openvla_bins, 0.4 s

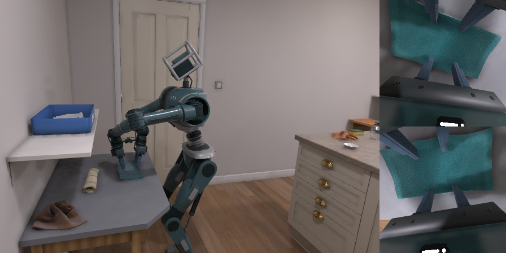R -328 228 1617, -20 97 16, -41 -23 88, 47. L -408 235 1573, 14 94 31, 41 23 -88, 46. Base. Camera 1426, 4 -97 -24

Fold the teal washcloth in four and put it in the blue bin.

128 131 124 125 146 133 108 127 129 133 128 146 130 106 128 128 128
